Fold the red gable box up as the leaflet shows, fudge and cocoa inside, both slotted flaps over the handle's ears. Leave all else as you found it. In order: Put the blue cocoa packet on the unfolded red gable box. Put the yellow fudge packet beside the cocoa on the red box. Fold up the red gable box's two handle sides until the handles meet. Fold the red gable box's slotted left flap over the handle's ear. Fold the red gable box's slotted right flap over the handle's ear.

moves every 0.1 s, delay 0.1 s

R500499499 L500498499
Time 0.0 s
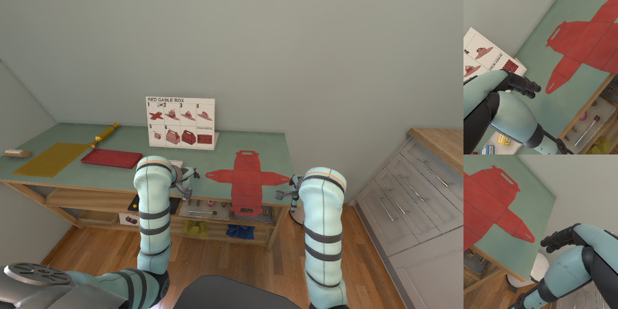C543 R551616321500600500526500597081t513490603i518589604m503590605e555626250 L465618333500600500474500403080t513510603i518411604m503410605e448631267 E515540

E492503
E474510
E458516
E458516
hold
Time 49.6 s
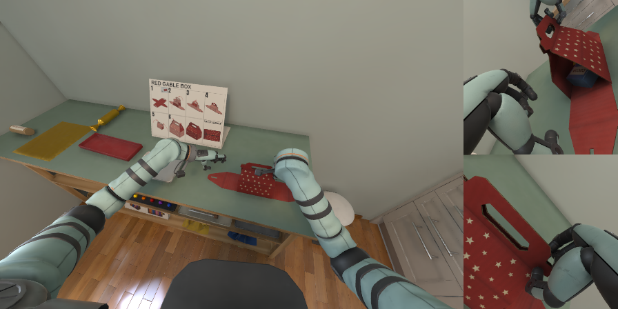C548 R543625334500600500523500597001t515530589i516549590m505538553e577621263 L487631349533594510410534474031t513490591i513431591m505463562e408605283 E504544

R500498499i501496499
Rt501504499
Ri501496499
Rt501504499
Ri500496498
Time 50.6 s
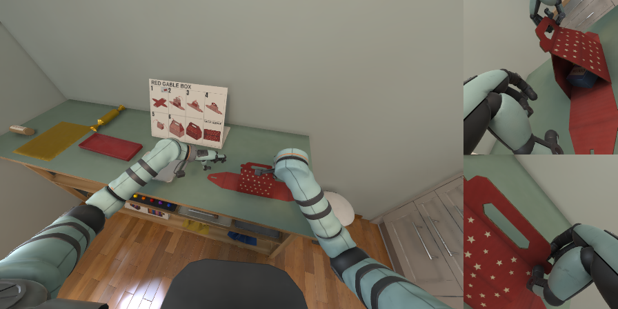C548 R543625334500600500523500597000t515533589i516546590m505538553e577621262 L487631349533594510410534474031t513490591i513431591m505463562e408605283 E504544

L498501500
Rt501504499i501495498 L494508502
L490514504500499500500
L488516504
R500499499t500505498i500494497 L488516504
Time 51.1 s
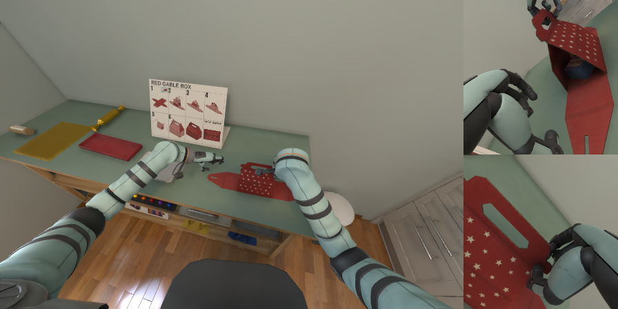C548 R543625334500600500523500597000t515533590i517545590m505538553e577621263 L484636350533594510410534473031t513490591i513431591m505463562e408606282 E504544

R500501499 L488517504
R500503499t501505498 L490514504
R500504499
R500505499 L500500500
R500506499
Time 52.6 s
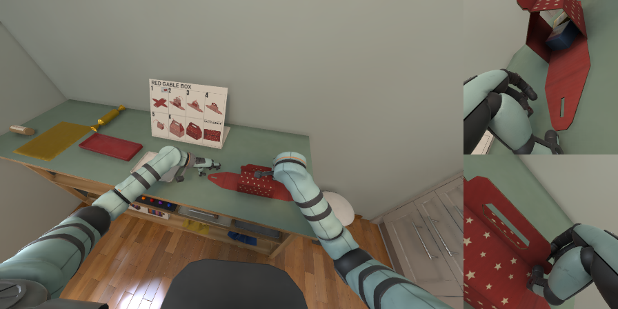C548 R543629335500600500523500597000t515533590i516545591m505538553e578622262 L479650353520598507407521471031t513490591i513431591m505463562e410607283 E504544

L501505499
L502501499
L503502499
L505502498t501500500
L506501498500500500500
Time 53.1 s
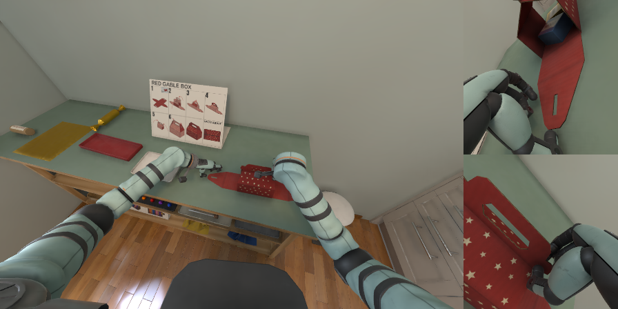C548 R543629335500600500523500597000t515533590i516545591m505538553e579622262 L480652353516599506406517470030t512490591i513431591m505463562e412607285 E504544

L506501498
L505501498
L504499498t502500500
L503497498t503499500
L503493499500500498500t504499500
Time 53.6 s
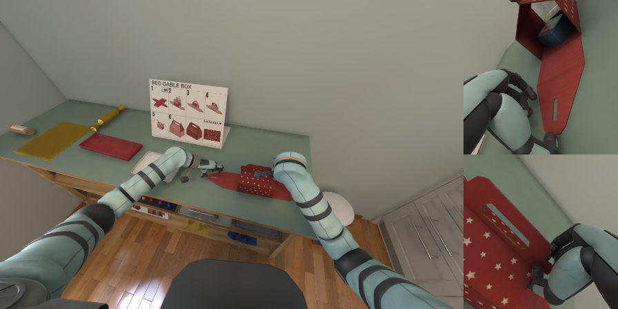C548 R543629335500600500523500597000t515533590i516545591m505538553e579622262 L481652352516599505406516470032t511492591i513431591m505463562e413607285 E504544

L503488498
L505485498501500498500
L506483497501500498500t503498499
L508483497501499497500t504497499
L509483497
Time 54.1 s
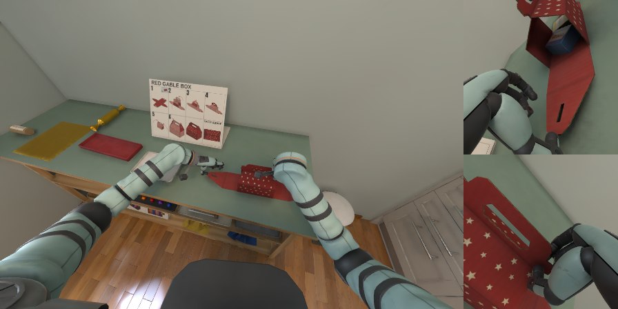C548 R543629335500600500523500597000t514533590i516545591m505538553e579622262 L483646352518598506406519471032t512492591i513431591m505463562e411605285 E504544

L510485497500500497500
L511487497t503497499
L511489496501500498500
L508494497500499497500
L494505502495494495500
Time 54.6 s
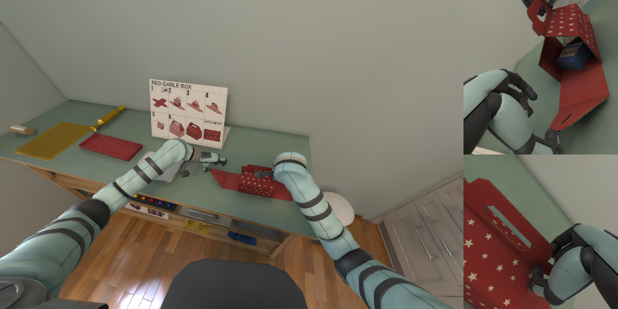C548 R543629335500600500523500597000t514533590i516545591m505538552e579622262 L487638351521597507407523471030t513489591i513431591m505463562e411604286 E504544

L481516506490490492500
L480523508488488491500
L483523506489488492500t499501500
L491513503494492495500t498502500
hold
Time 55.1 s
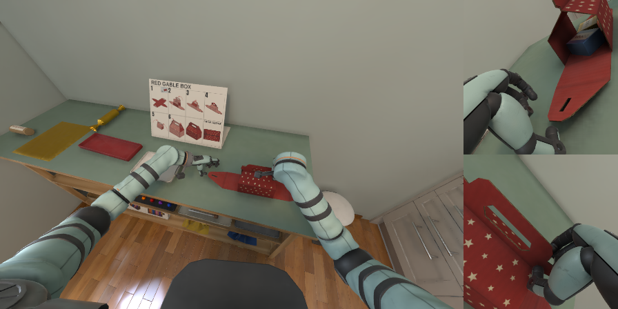C548 R543629335500600500523500597000t515533590i516545591m505538552e579622262 L479648354534594495417527450029t515488590i513431591m505463562e410607283 E504544

L500499499t498502500
L500498499500500500500
hold
hold
L502503500496496497500
L503506500491491494500
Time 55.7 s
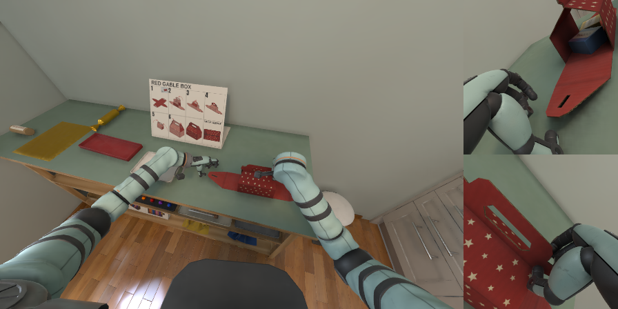C548 R543629335500600500523500597000t515533590i516545591m505538552e578622262 L479648354535593494419528449031t513490591i513431591m505463562e410608282 E504544

L504505500489489492500
L505502500490489492500
L505500500490489493500
L504498500489489493500
L503497500489489492500
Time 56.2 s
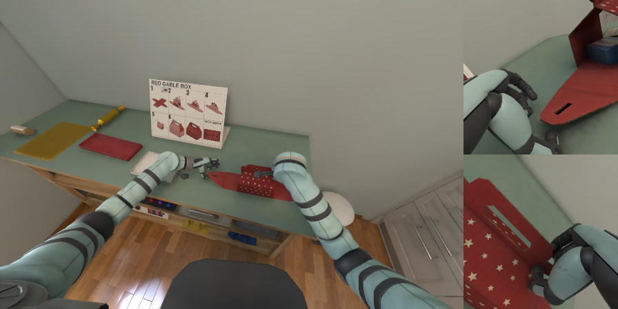C548 R543629335500600500523500597000t515533590i516545591m505538552e578622262 L482650354550585485435525428031t513490591i513431591m505463562e412610281 E504544

L503496500490490492500
L503494499490490493500
L502493499490489493500
L502494499489489492500
L502494498489489492500
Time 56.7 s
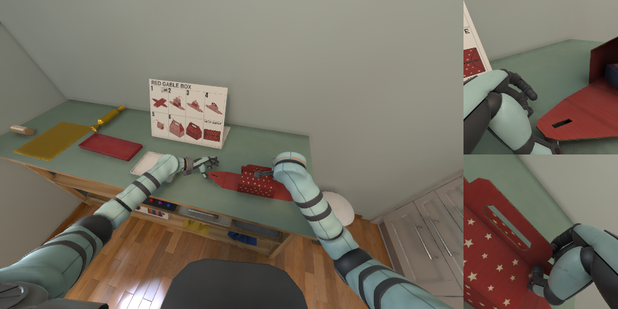C548 R543629335500600500523500597000t515533590i516545591m505538552e578622262 L483648354565573480455517412031t512490591i513431591m505463562e412611279 E504544

L503494497490489492500e500504493
L503495497490490493500e500505493
L504496496490490493500e499504494
L505497495490490493500
L509499490494494495500
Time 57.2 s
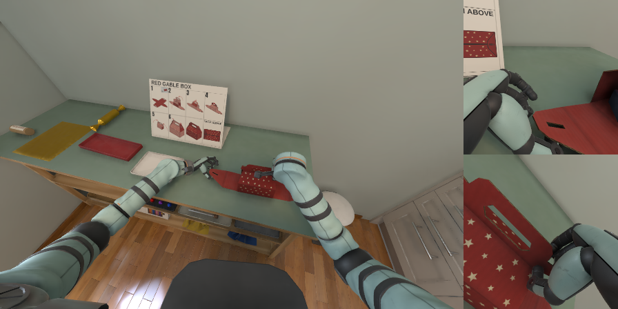C548 R543629335500600500523500597000t515533590i516545591m505538552e578622262 L485646353579559481475503403031t512490591i513431591m505463562e410613275 E504544

L513501486
L515503485
L514505485500500501500
L510498490500500503500
L507490495501500505500
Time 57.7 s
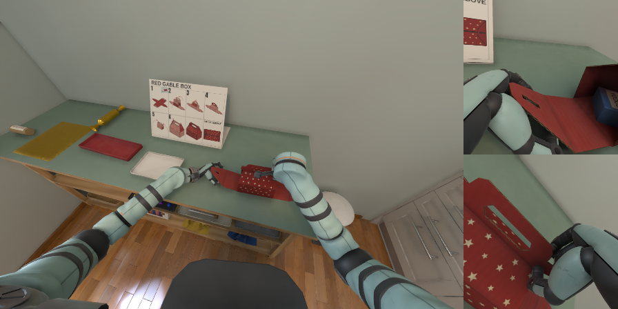C548 R543629335500600500523500597000t515533590i516545591m505538552e579622262 L492647346580557482478500402031t512490591i513431591m505463562e411615271 E504544

L508485497502500509500t501500500
L511481497503500512500
L515480497503500514500
L518480496503500516500
L521482495504500517500
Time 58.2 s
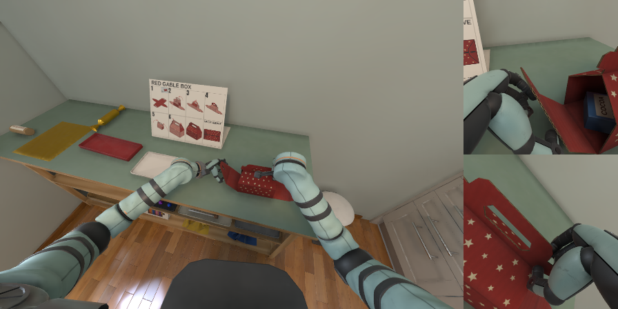C548 R543629335500600500523500597000t515533590i516545591m505538552e579622262 L498639345567573485478500402031t513490591i513431591m505463562e411613275 E504544

L523484495504500517500
L523488495503500515500
L521491495503500513500
L515495496502500510500
L510496497502500507500
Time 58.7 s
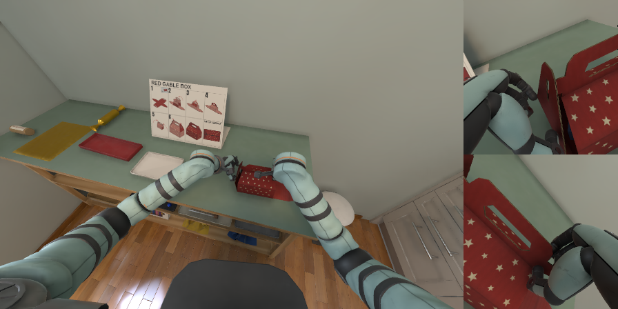C548 R543629335500600500523500597000t515533590i516545591m505538552e578622262 L508634343544589491479500402031t513490591i513431591m505463562e421612284 E504544

L507498497501500504500
L507499497
L506499498
L505500498
hold
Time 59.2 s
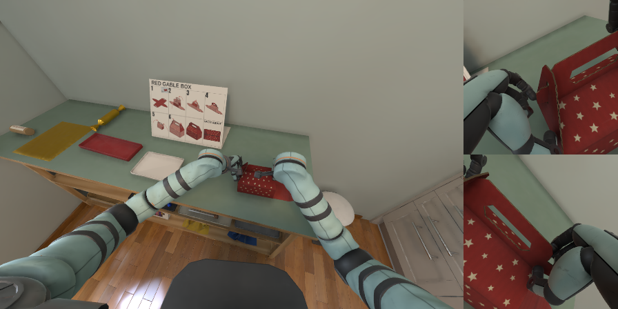C548 R543629335500600500523500597000t515533590i516545591m505538552e579622262 L512633342539592492478500402030t511490591i513431591m505463562e426611286 E504544

hold
R500500499t502504498i501496497 Lt503501500
Rt501501499i500499499 L502500498t504501500
R499499499t500499500i500501500 L501500498500501500500i500501501
R500498499t500499500 L501500499
R502497498t500498500i500502500 Lt504501500
R506496497500499500500t500497500i500503500
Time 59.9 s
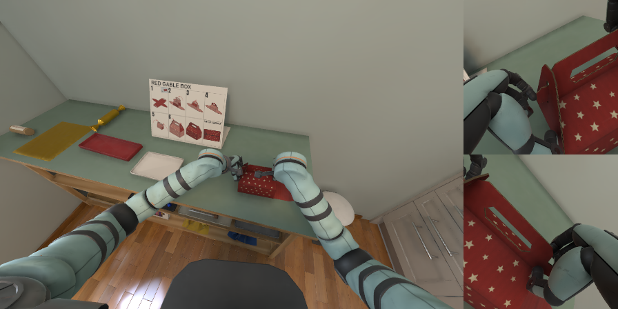C548 R543629335500600500523500597000t515532590i516546591m505538552e578622262 L512633342539592491477500403030t513490591i513431592m505463562e426611286 E504544

R512496496501496500500t500494500i499506500m500500501
R517497495501493500500t499489501i498511500m500499505e527495494
R522500494502488500500t499485501i498515501 Lt500501500
R526503494503483500500t498485501i498517500m500500505 Lt499500500
R528504493503481500500m500500505 Lt498500500
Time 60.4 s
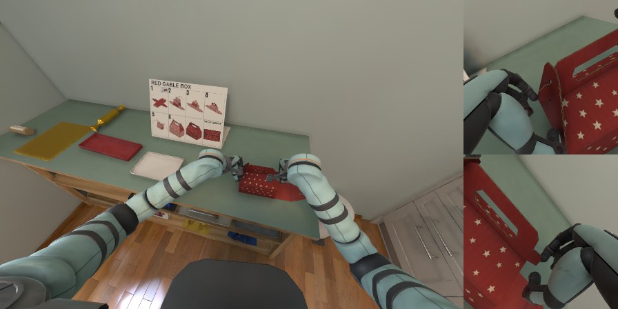C548 R550628333500600502512498599013t514521591i514557591m505537556e589620258 L512634342539592491478500403031t515491591i513431592m505463562e426611286 E504544

R528504493503482500500t499493500i499507500m500500505
R526504493503482501500
R524505494503481501500
R522508495503481501500
R520511497503481501500
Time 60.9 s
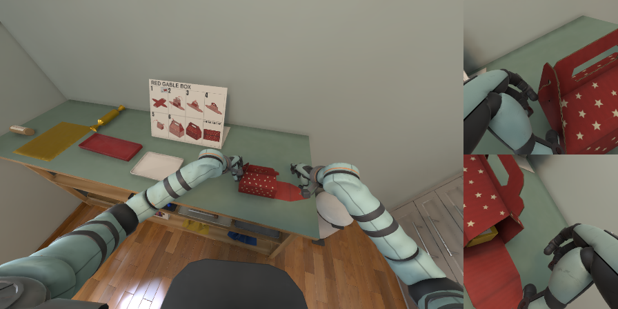C548 R564631330498600507477492597030t513510591i513569591m505537562e610612246 L512634342539592491478500403031t513491591i513431592m505463562e426611286 E504544

R517513499503481501500
R515516499503482501500e509493491
R515517500503482502500e506495495
R515517500503482502500e505495499
R514517500503481502500e502497502
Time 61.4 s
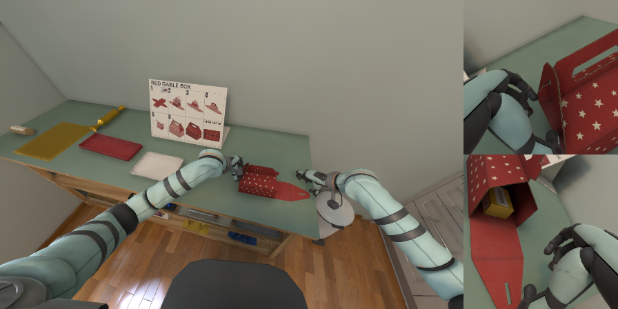C548 R574640329492599511445486582031t513510591i513569591m505537562e618606239 L512634342539592491478500403031t513491591i513431592m505463562e426611286 E504544

R513516500503482501500
R507509500502489500500
hold
hold
R499498499500500500500
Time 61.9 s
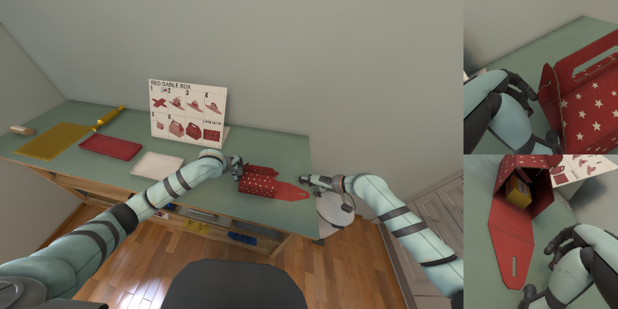C548 R579647330487598512428482567031t513510591i513569591m505537562e618605240 L512634342539592491478500403031t513491591i513431592m505463562e426611286 E504544

hold
hold
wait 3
R498499499
hold
hold
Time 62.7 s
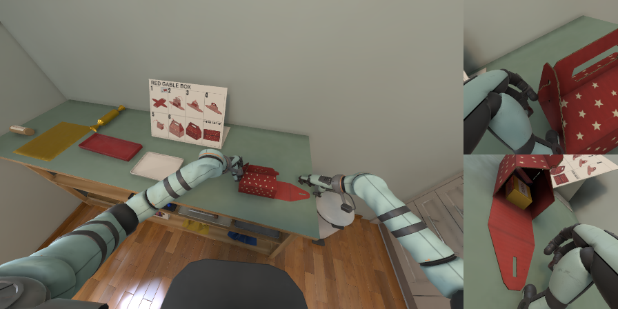C548 R579647330487598512428482567031t513510591i513569591m505537562e618605240 L512634342539592491478500403031t513491591i513431592m505463562e426611286 E504544

hold
R501506500
R503514500499500499500
R502512499
R500507499500500500500
R497503500
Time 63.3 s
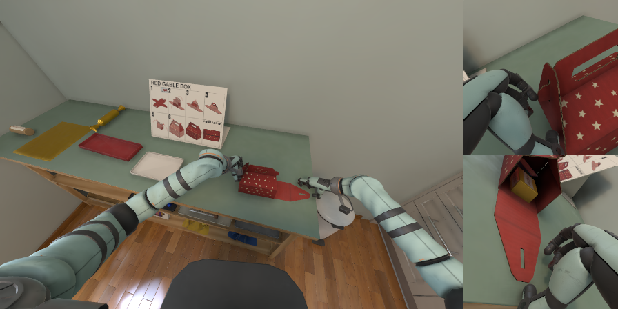C548 R580651330488599511427483567031t513510591i513569591m505537562e617607240 L512634342539592491478500403031t513491591i513431592m505463562e426611286 E504544

R496501500t499500500
R495501500
R494501501
R494501501
R494500501
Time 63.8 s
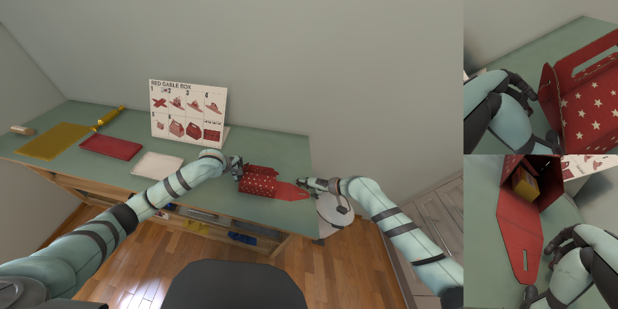C548 R579652331488599511427483567030t511510591i513569591m505537562e616607241 L512634342539592491478500403031t513491591i513431592m505463562e426611287 E504544

R495498500t501499500
R497496499t503500500
R498492499501500501500t503500500
R497488499t503501499
R496485499502500502500
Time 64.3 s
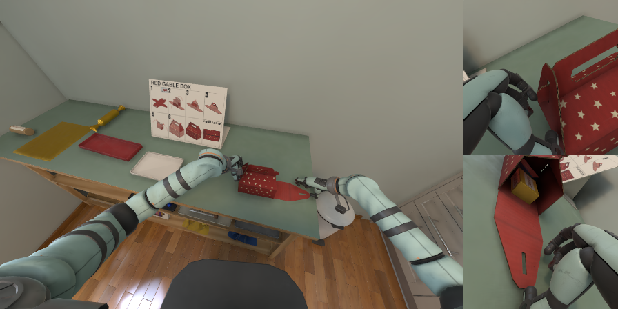C548 R578651331487599512427483567032t512509591i513569591m505537562e616607241 L512634342539592491477500403031t512491591i513431592m505463562e426611286 E504544

R495483500t503501499 Lt501500500i500500499
R493483501501500501500
R491483501501500502500t503501499 Li500499499
R490484501502500502500 Lt502500500
R489486501
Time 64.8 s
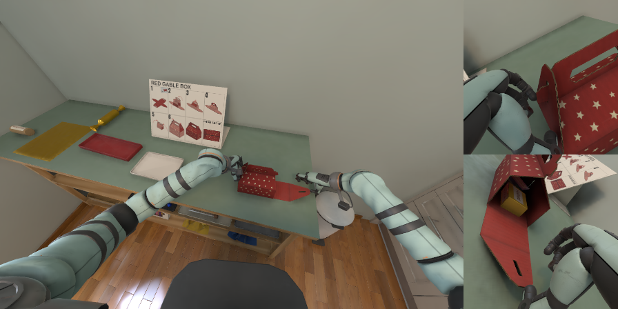C548 R575643331485598514428479566031t512509591i513569591m505537562e618605241 L511633342539592491477500403030t511490591i513431591m505463562e426611287 E504544

R489488501501500501500 Lt503500500
R493493501501501503500
R507504499498506507500
R520515498494510511500 Lt503500500
R522522498493512513500 Lt503500500
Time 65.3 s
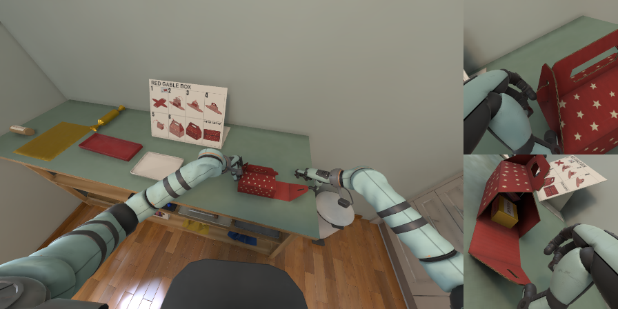C548 R574639332480597514431475568030t514510591i513569591m505537562e619604241 L512633342539592491477500403030t512490591i513430591m505463562e426611287 E504544

R518522498494512512500t500499500
R509514498496507507500t498499500 Lt501500500
R502503499
Lt499500500
hold
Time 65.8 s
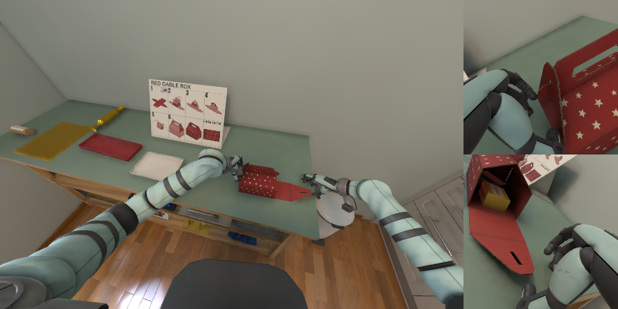C548 R581648331465593510447472580030t514510591i513569591m505537562e616608238 L512634342539592491478500403030t515490591i513430591m505463562e426611286 E504544

Lt498500500
hold
R500501499498503502500
R500505499496508507500
R499505500494510510500
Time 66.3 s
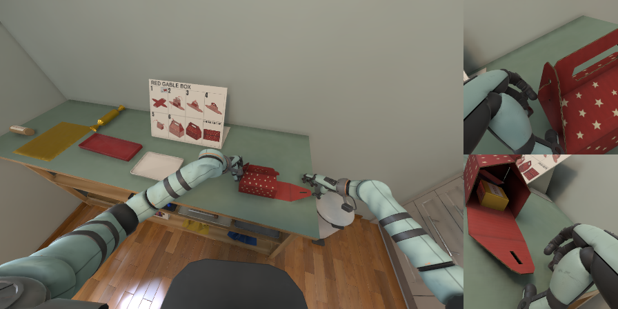C548 R581649331463593509450472582030t513510591i513569591m505537562e616608237 L512634342539592491478500403030t513490591i513430591m505463562e426611286 E504544

R498503501493511511500
R496500502494511511500
R496498502494511511500
R496497501493511511500
R496497501493511511500
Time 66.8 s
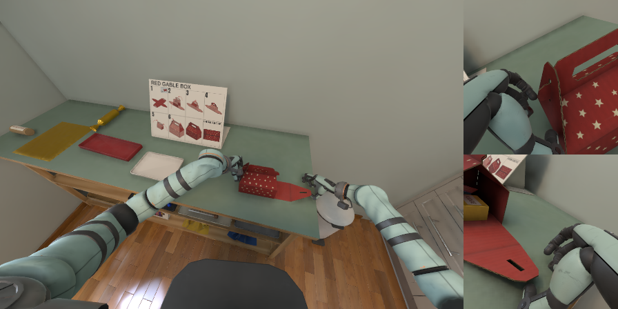C548 R580650332446584507474475593030t513510591i513569591m505537562e614610236 L512634342539592491478500403030t513490591i513430591m505463562e426611286 E504544

R497495500494511511500
R498494500494511511500e497504495
R498493500494511511500
R497493499494510511500
R496494499494510511500
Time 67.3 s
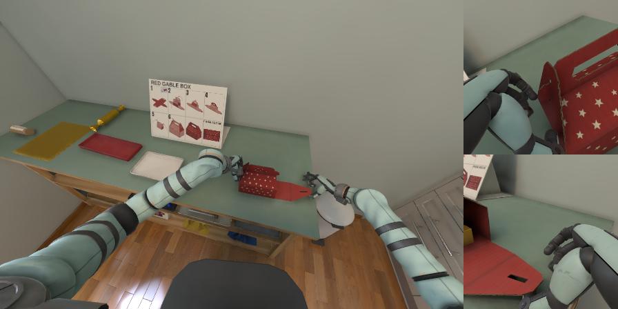C548 R578647333431572510499485599030t513510591i513569591m505537562e614611233 L512634342539592491478500403030t513490591i513430591m505463562e426611286 E504544

R495495499493511511500
R495495498493511511500
R495496497494511511500
R491497496496508509500
R485499494498504504500
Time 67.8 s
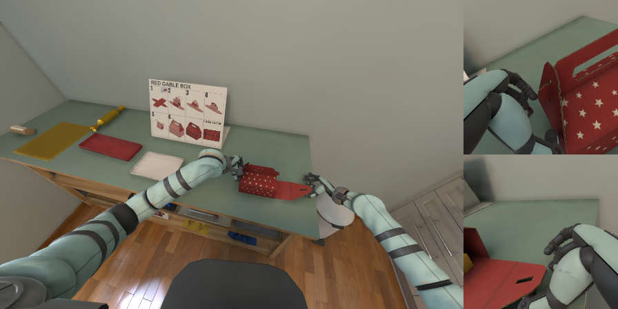C548 R575645332420557518521499598030t513510591i513569591m505537562e614611230 L512634342539592491478500403030t513490591i513430591m505463562e426611286 E504544

R480502492
R479505492
R483502494500499499500
R489494497499499497500
R492487500498500493500
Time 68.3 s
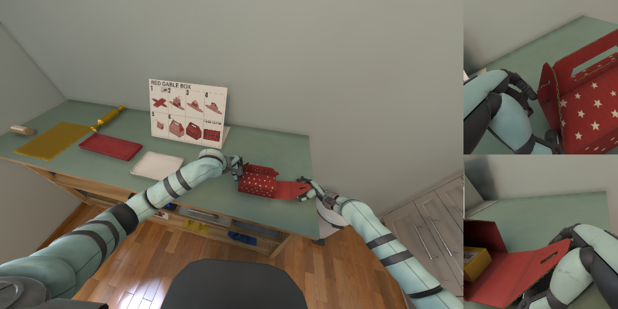C548 R566647329420557518522501598030t513510591i513569591m505537562e612614227 L512634342539592491478500403030t513490591i513430591m505463562e426611286 E504544

R490482501498500489500
R486480502497500486500
R483480503497500485500
R480481504497500484500
R478483504496500483500t500499500
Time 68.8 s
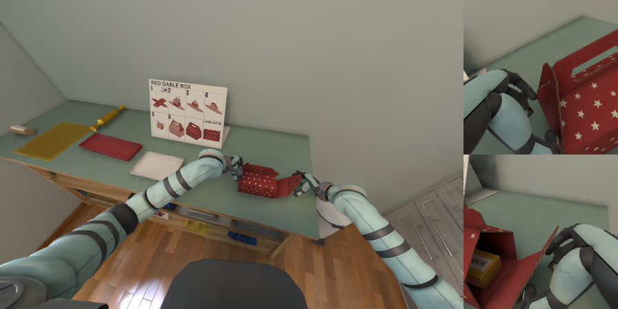C548 R560639331435575515522500597030t513510591i513569591m505537562e612613232 L512634342539592491478500403030t513490591i513430591m505463562e426611287 E504544

R477486504496500484500
R478489504496500485500
R481493503497500488500
R486496502498500491500
R490497501499500495500
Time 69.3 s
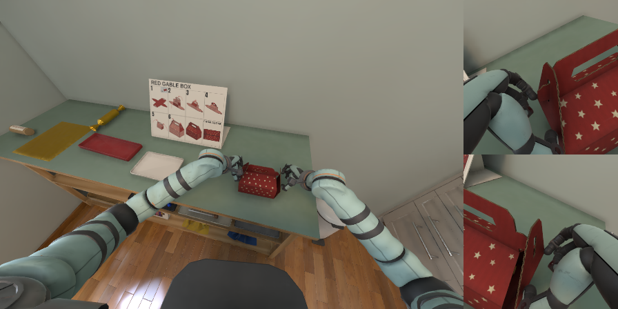C548 R550634333458590509523501597031t513509591i513569591m505537562e606615246 L512634342539592491478500403030t513490591i513430591m505463562e426611286 E504544

R493498500
R494498500
R495499500
R496499500t500501500
hold
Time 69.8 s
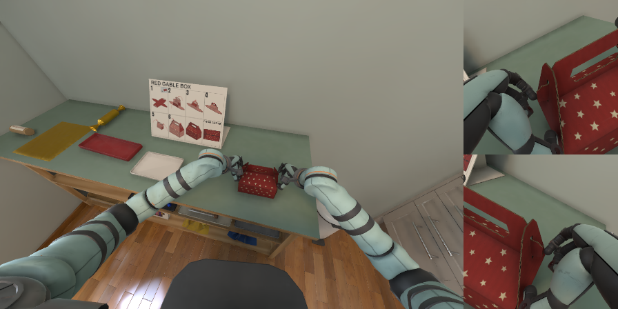C548 R547633334460591509523500597031t512509591i513569591m505537562e603616250 L512633342539592491478500403030t512490591i513430591m505463562e426611286 E504544

Rt501500500 Lt501501500
Rt502500500 L500499499t502501500
Ri500499500
R502498498t503494505i500506506 L497497499t503506505i500495507
R507495496t503488511i500513513 L491494501t503513511i500489513
R514490494t502487512i500509512 L485488503t501513512i500492512
R519484494t501493508i501503506 L480482503t499507508
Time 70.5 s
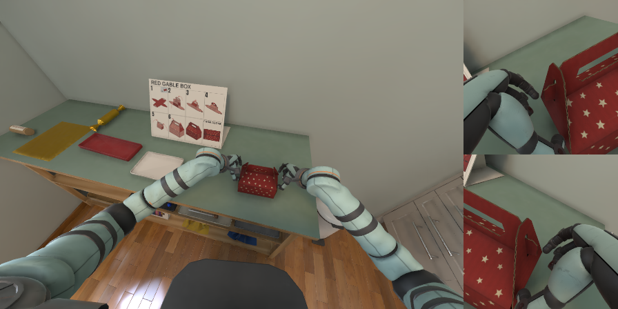C548 R549632333460591509523501597043t515502599i512580601m505537562e604615250 L509632342539592491478500403043t515498599i512422601m505463562e425611286 E504544

R522479494t498499503i500499501 L477479504t498501503i500499502
R525477494t498501501 L475478505
R526475493i500501500 L475476505
R525475493 L475476505
R519481495 L481482503
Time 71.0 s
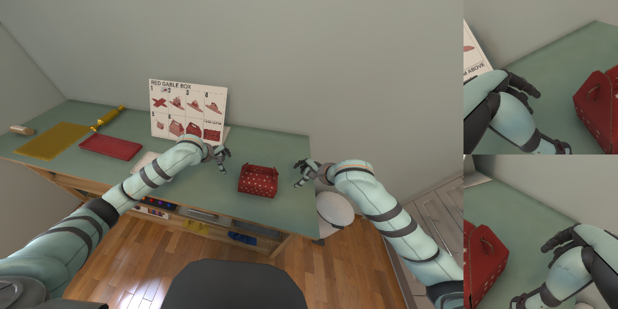C548 R562621330460591509523500597048t513498604i513581604m505537562e614608246 L496621345539592491478500403048t513502604i512419604m505463562e415605288 E504544

R508490497 L491491501
hold
hold
hold
hold
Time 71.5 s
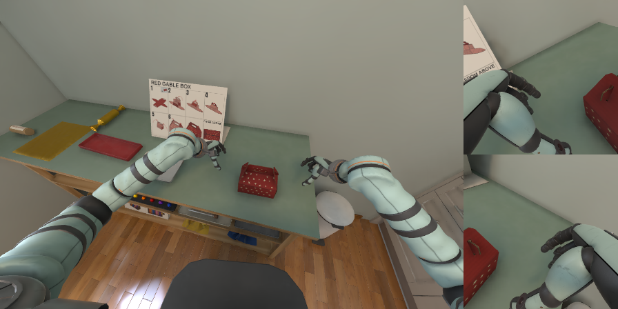C548 R566617329460591509523501597048t513498604i513581604m505537562e618604245 L493618346539592491478500403048t513502604i512419604m505463562e411602288 E504544

hold
hold
hold
hold
hold
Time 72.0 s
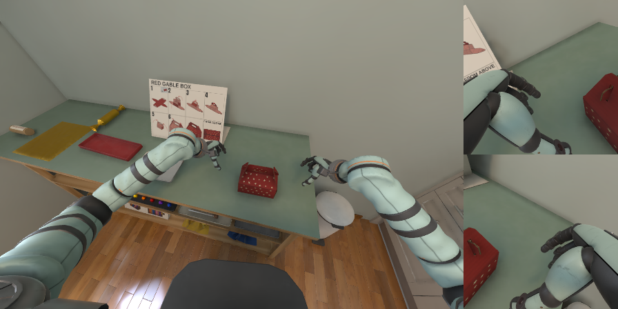C548 R566617329460591509523501597048t513498604i513581604m505537562e618604245 L493618346539592491478500403048t513502604i512419604m505463562e411602288 E504544

done
